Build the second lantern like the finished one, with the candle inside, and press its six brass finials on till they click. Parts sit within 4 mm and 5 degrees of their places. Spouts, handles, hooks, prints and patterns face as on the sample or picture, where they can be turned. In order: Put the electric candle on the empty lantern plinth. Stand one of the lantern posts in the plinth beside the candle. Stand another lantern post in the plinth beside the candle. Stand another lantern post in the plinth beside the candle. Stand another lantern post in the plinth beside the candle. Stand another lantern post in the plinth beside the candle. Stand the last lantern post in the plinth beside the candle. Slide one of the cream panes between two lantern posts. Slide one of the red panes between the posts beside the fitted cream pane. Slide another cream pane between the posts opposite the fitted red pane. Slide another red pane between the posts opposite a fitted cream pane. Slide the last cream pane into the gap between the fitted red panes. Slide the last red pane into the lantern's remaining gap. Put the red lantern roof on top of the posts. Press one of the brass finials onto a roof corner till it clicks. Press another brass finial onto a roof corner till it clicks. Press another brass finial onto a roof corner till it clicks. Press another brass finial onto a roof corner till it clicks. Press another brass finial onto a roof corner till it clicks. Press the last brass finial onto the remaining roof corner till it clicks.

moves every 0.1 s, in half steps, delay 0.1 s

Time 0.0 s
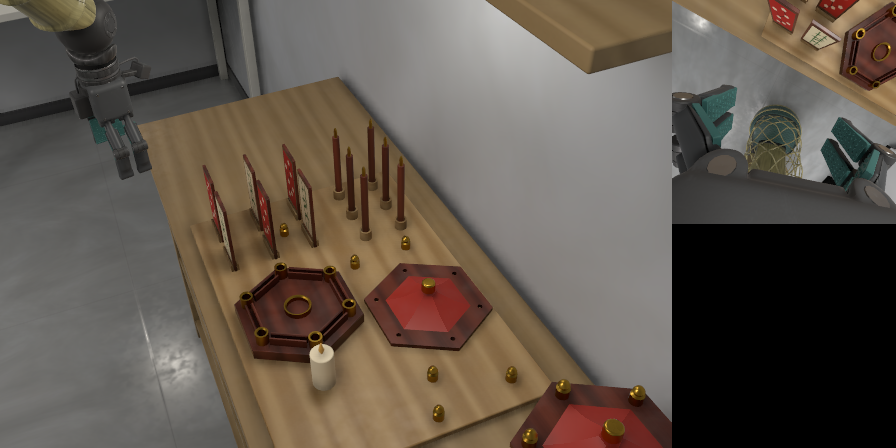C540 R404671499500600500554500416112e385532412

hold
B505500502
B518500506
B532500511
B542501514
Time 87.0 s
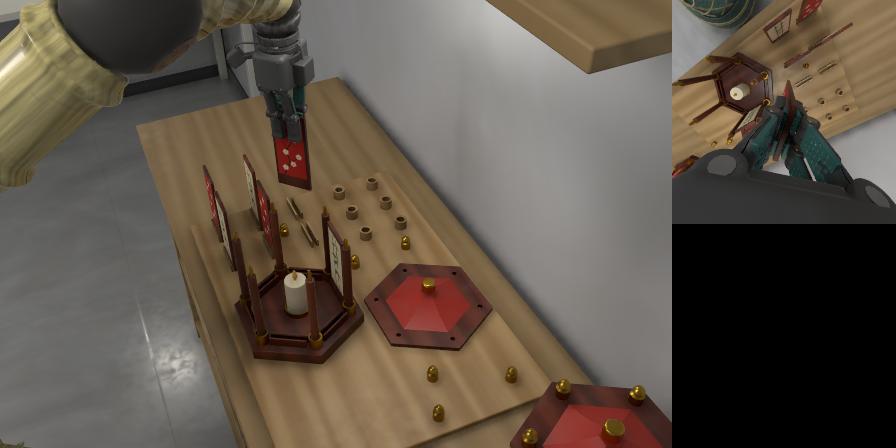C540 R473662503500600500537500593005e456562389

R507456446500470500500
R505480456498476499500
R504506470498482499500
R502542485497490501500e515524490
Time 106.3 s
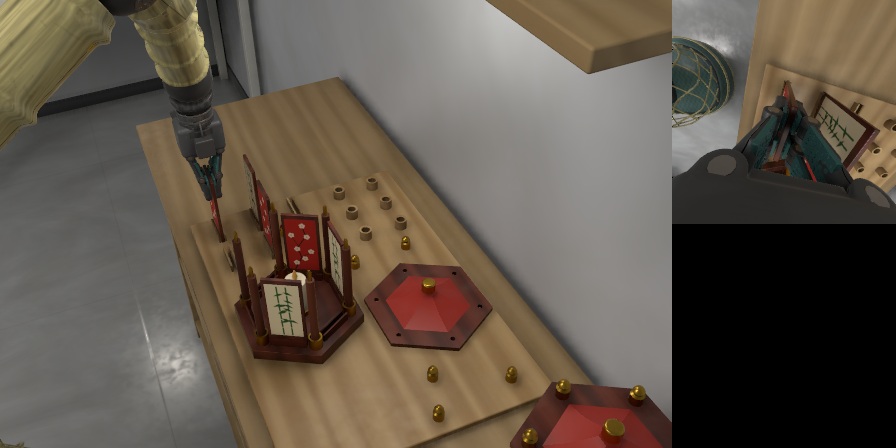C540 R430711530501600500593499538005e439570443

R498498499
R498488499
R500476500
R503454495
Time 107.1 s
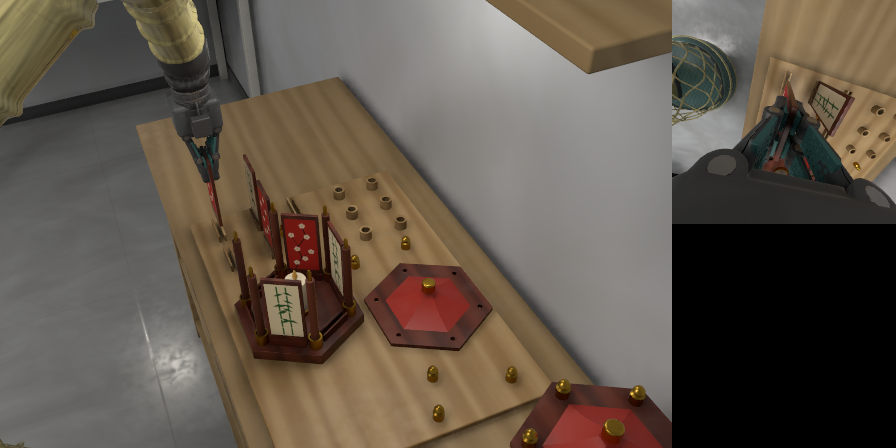C540 R432693523501600500593499538005e439559430

R523420439
R522418441
R522416441e504460412
R521418438
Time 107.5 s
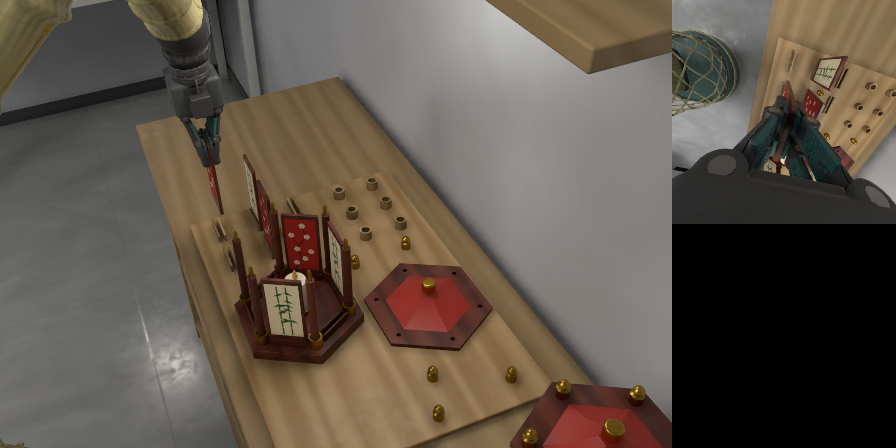C540 R437675510501600500593499538005e440549410

R525422436
R526430429
R528438423e502480401
R531456414e506490398
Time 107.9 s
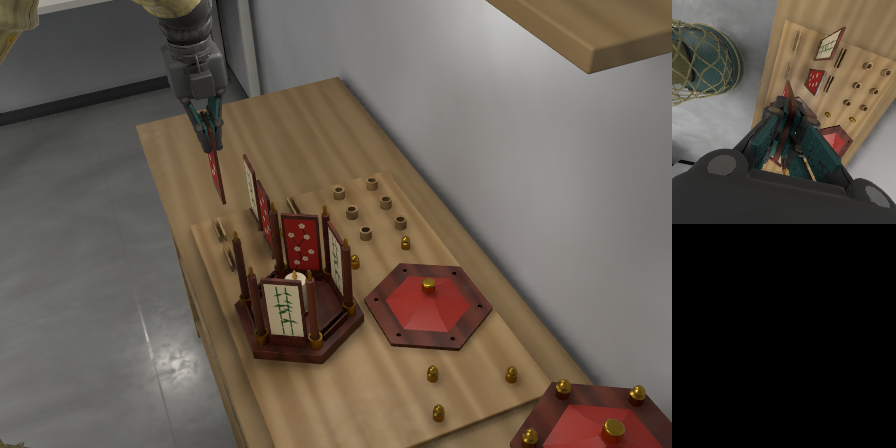C540 R442660495501600500593499538005e440542390

R535472407
R535486407
R532492409
R526492422e504508420
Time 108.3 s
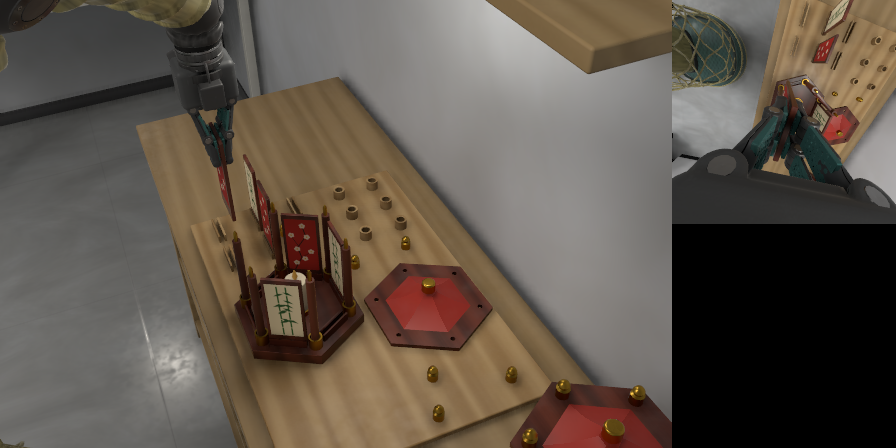C540 R450655475501600500593499538005e440542368

R524492437
R517508457
R511526474
R503552490
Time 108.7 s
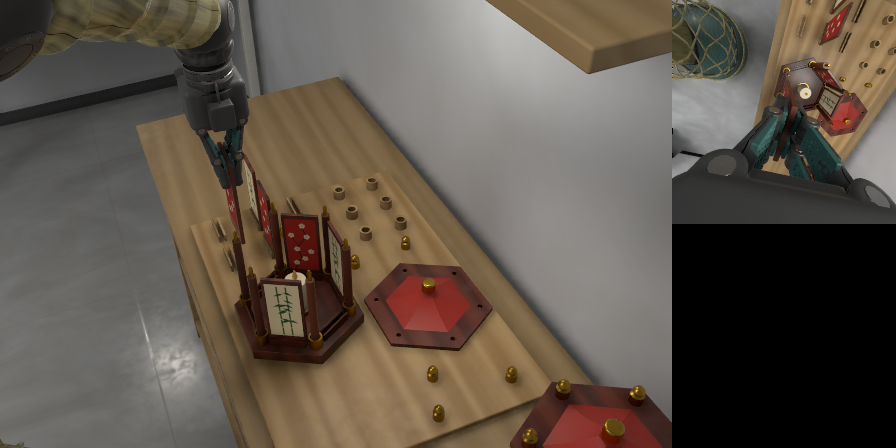C540 R454657464501600500593499538005e441544358

R501574498
R500590500e529526536
R500596500
R498596499
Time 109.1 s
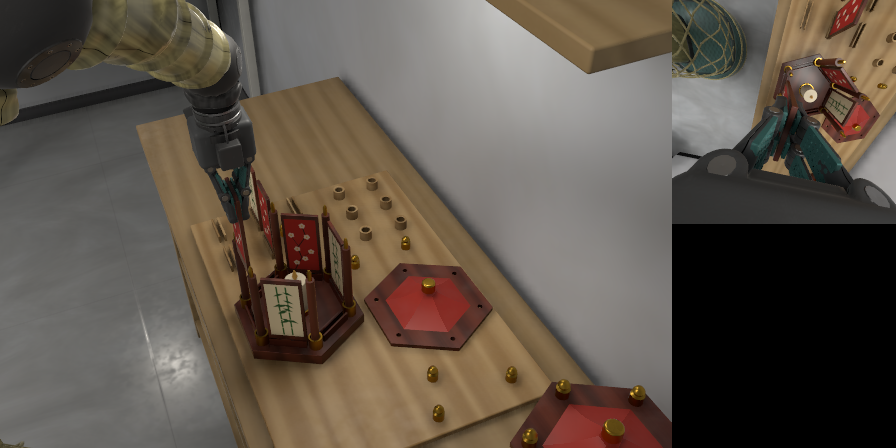C540 R455676464501600499593500538005e447549366

R497590501
R497578501e526528539
R500560500
R501542498
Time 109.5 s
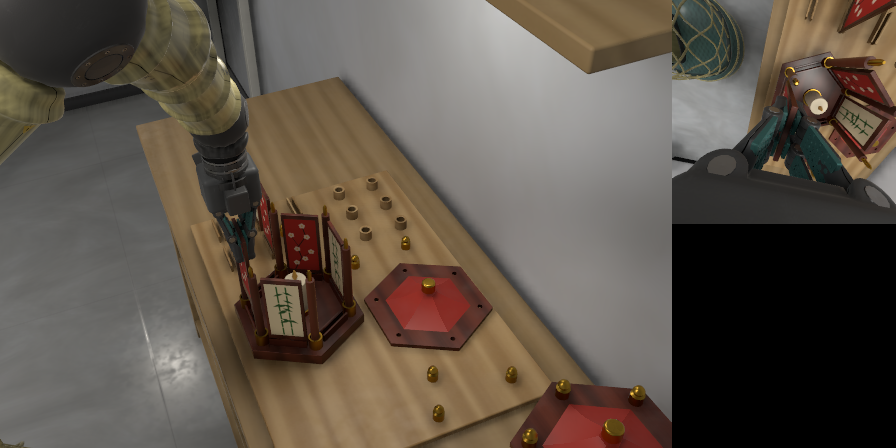C540 R454693464501600500593499538005e452554375

R498526499
R497510501500500500500
R499502502
hold
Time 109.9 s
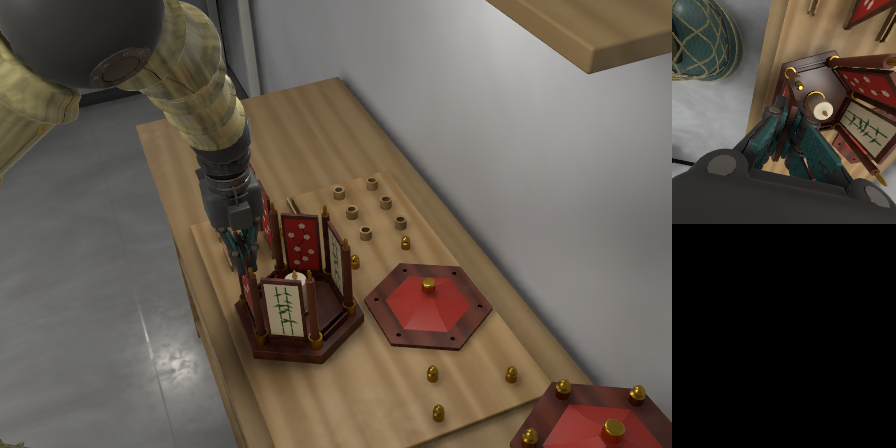C540 R454697464501600500593500538005e453555377

hold
hold
R499502502
R499506502
R500510500
